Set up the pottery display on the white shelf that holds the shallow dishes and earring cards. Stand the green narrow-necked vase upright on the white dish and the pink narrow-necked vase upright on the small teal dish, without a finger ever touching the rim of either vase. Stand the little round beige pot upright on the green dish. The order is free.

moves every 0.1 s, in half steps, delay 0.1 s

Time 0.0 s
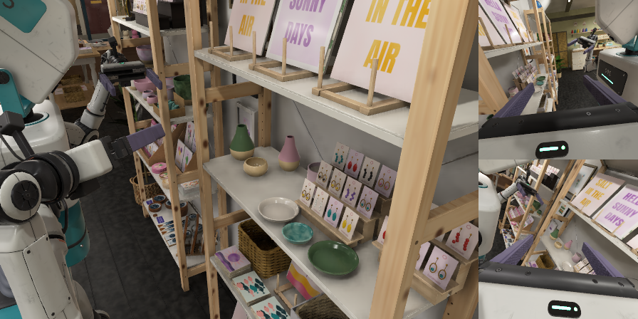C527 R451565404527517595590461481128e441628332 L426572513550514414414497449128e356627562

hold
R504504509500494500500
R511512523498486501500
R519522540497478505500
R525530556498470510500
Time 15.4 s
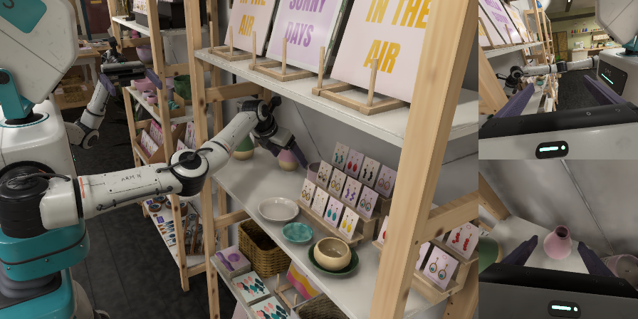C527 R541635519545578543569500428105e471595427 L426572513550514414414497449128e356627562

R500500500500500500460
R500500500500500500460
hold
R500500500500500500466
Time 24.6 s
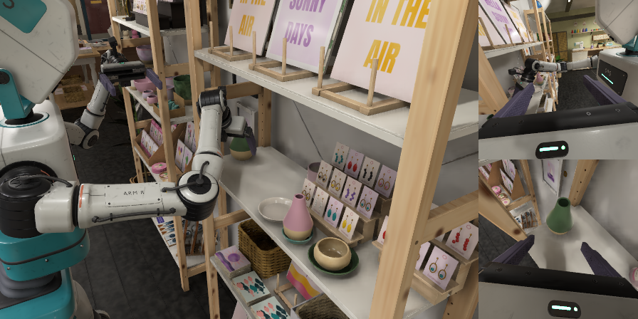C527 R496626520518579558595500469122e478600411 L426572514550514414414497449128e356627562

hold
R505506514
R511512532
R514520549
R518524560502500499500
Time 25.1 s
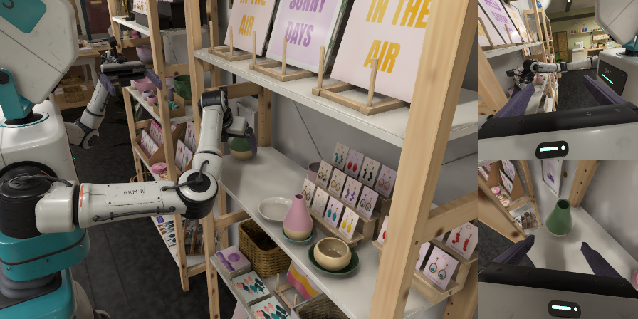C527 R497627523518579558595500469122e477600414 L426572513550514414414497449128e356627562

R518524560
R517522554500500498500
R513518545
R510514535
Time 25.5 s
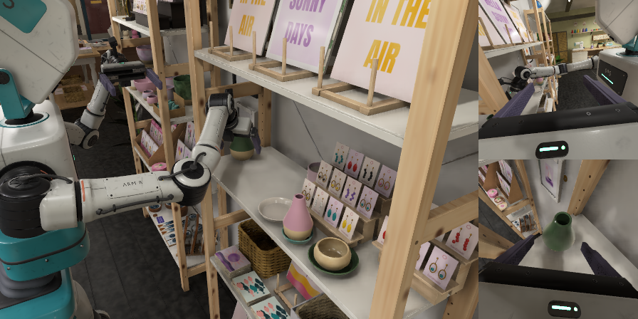C527 R500632536518579559595500470122e472599426 L426572513550514414414497449128e356627562

R509510523
R507506514
R504502507
R501500502
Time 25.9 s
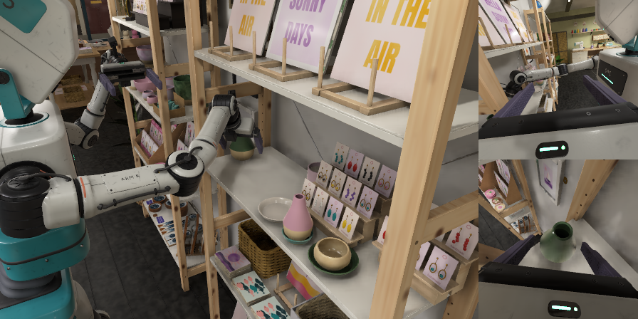C527 R502635542519579559595500470122e468598432 L426572513550514414414497449128e356627562

hold
R500500500500500500460
R500500500500500500460
R500500500500500500460
R500500500
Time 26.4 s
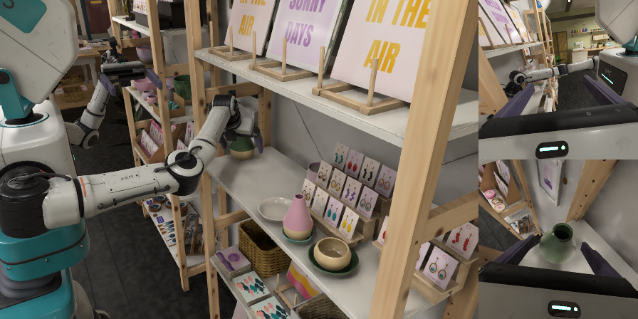C527 R502635542519579559595500470122e468598432 L426572513550514414414497449128e356627562

hold
R500500500500500500463
hold
hold
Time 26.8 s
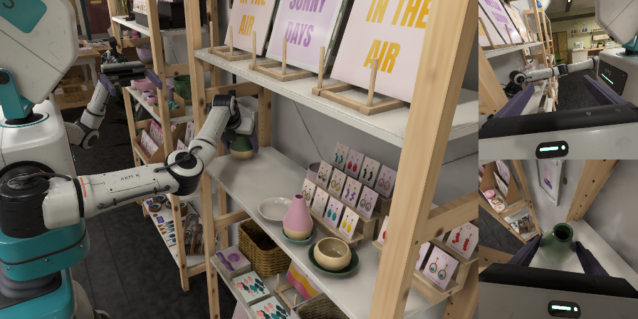C527 R502635542519579559595500470090e468598432 L426572513550514414414497449128e356627562

hold
hold
R500484500
R500470500
R498460501
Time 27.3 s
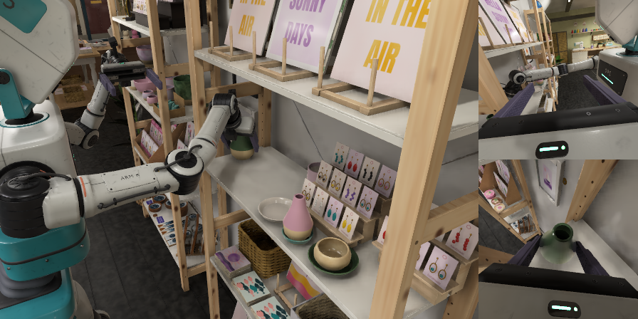C527 R503633542519579559595500469090e468597432 L426572514550514414414497449128e356627562

R498462500
R500468500
R500480500
hold
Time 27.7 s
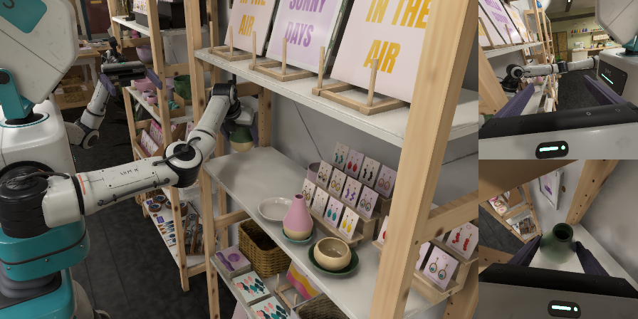C527 R502627542519579559595500470090e467593433 L426572513550514414414497449128e356627562

hold
hold
R504496484502502500500
R509494465502506500500
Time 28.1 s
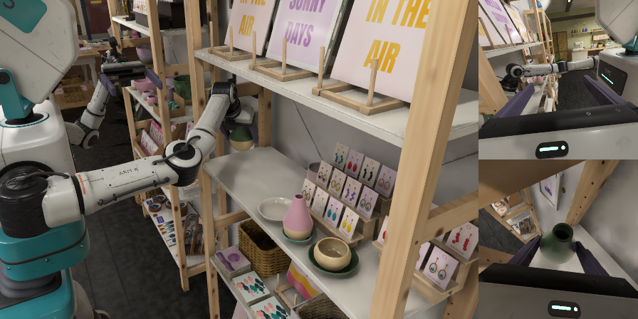C527 R502626542519579559595500469090e467592433 L426572514550514414414497449128e356627562

R517494442500510500500
R519496426500516500500
R525498411500522500500
R527500400500528502500
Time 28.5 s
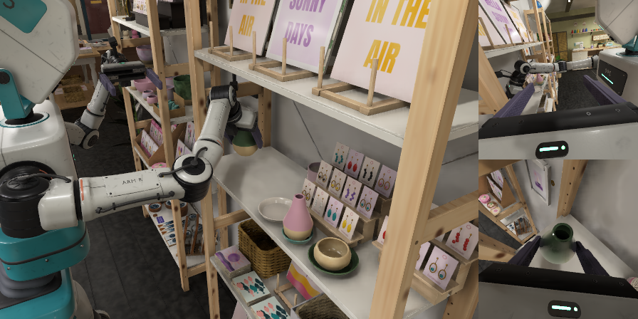C527 R506625528525578557592500460090e474596422 L426572514550514414414497449128e356627562

R531502392500532502500
R532502390500536502500
R531500392500538502500
R529500394498538501500
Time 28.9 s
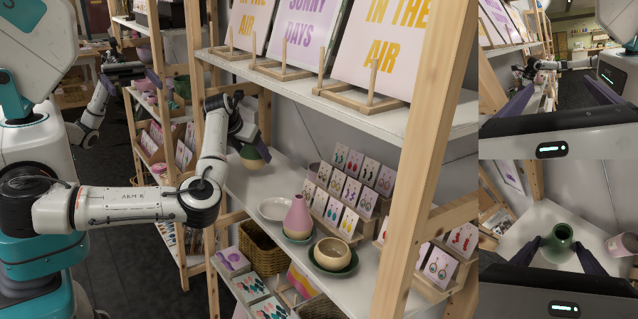C527 R513626505538578549579501438090e480599403 L426572514550514414414497449128e356627562

R529500392498536500500
R532498390500536500500
R532496389500536502500
R529498392500532502500
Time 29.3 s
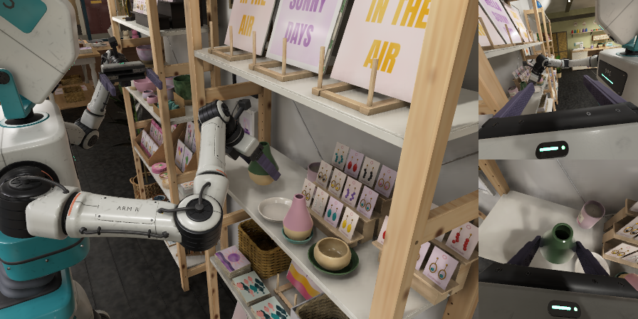C527 R519626481550578537559501419090e481600388 L426572513550514414414497449128e356627562

R527498402500526500500
R524498413498522500500
R518500430498516500500
R511504447500510500500
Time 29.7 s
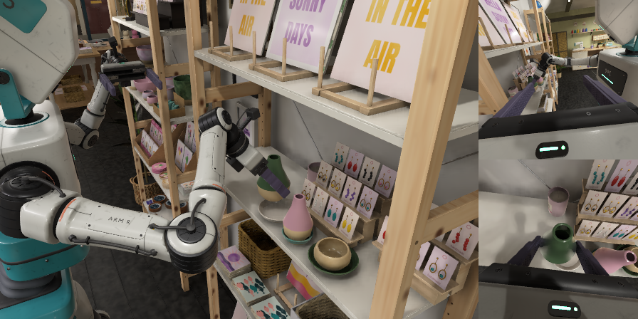C527 R525626461556578527543501410090e480600374 L426572513550514414414497449128e356627562

R509506465
R505506481
R502504490
hold
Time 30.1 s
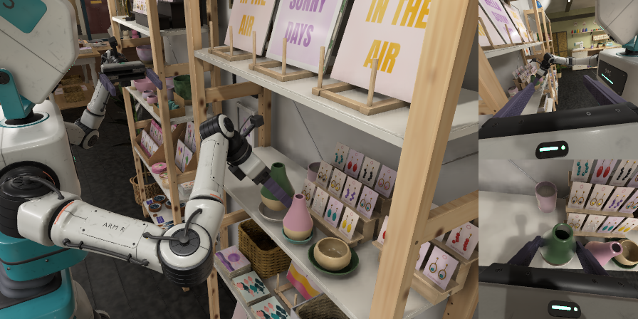C527 R526628454557579525540501408090e478601367 L426572513550514414414497449128e356627562

hold
hold
R498508501
R497518503
R498520501
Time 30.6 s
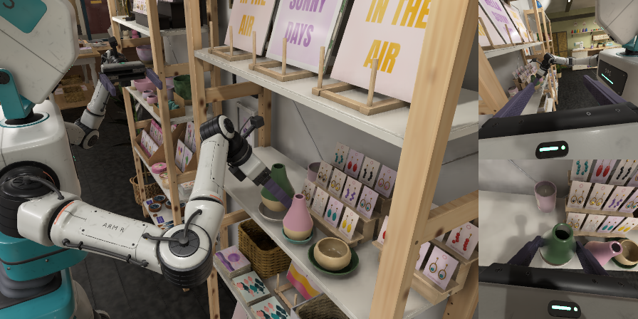C527 R526629454557578525540501408090e478601367 L426572513550514414414497449128e356627562

R498516500
R500512500
R500508500
R500504500
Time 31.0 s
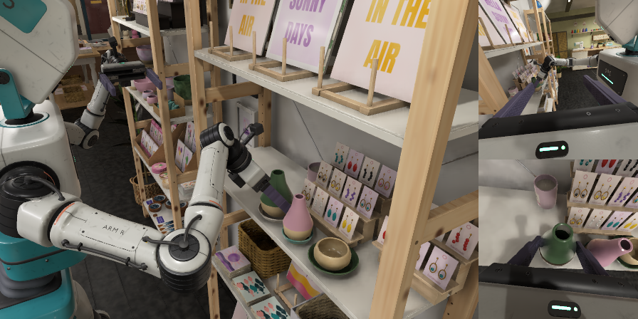C527 R526633454557578525540501408090e478603366 L426572513550514414414497449128e356627562

R498500500
hold
hold
R500500500500500500514
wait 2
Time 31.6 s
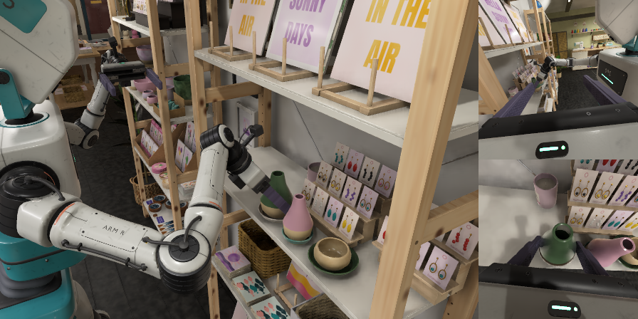C527 R526633454557578525540501408090e478604366 L426572513550514414414497449128e356627562

hold
hold
hold
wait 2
R485492492
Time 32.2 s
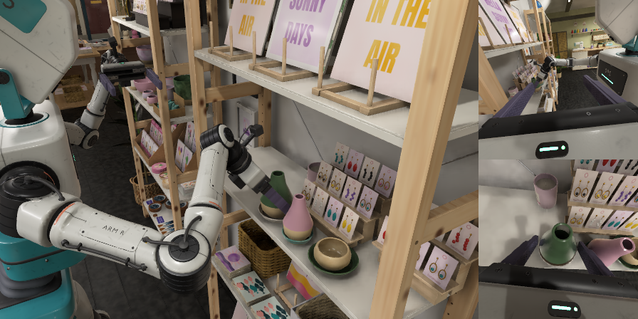C527 R526633454557578525540501408104e478604366 L426572513550514414414497449128e356627562

R469482486
R448472477
R431470470500500500513
R416470464498498501500
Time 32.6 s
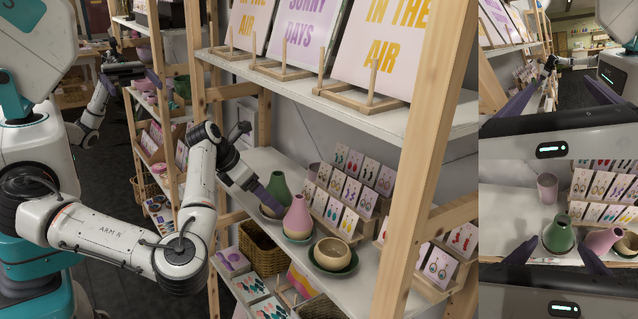C527 R518629450557578526540501408104e477602363 L426572513550514414414497449128e356627562

R411470461498496501524
R416472464500494502500
R425478469500494502500
R438484474
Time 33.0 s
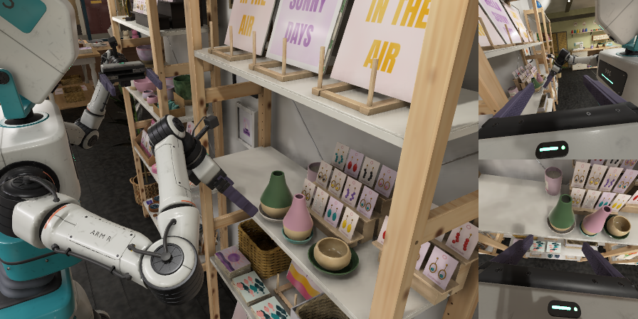C527 R499623443556578528544501410128e475599357 L426572513550514414414497449128e356627562

R450490479500498502500
R464494487e498488491
R480498491e498484493
R491500496e499490496
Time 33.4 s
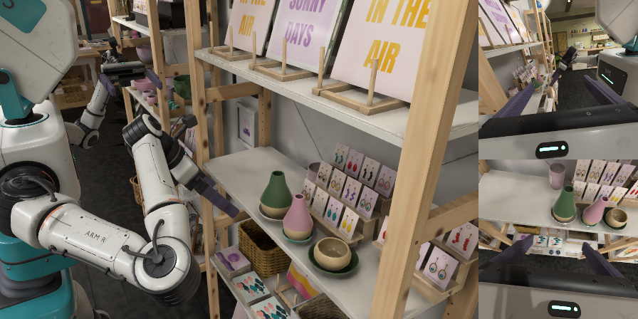C527 R489620439555578528545501411128e474597354 L426572513550514414414497449128e356627562

Re500496500
hold
hold
hold
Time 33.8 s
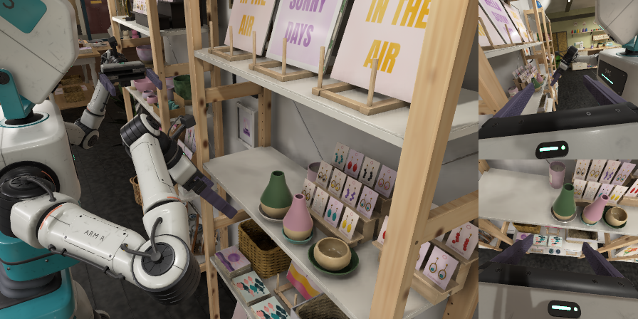C527 R489620438555579528545501410128e473596353 L426572513550514414414497449128e356627562

hold
hold
hold
hold
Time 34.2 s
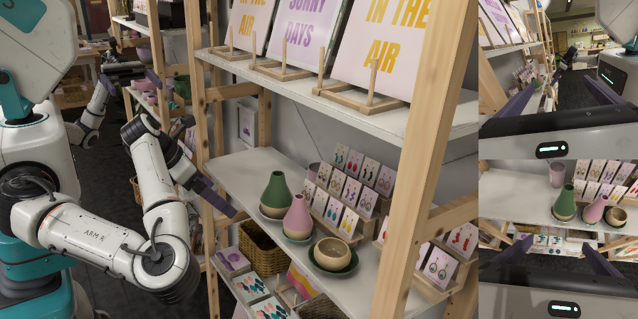C527 R489620438555579528545501411128e473596353 L426572513550514414414497449128e356627562

hold
hold
hold
hold
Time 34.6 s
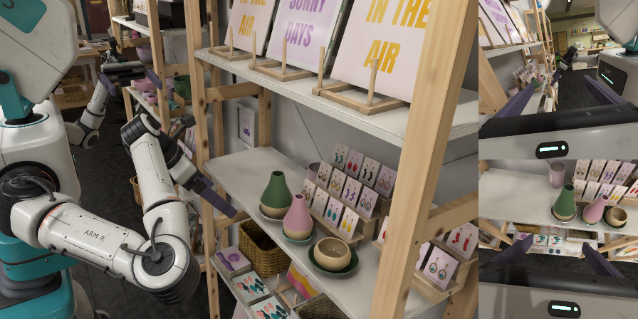C527 R489620438555579528545501411128e473596353 L426572513550514414414497449128e356627562

done
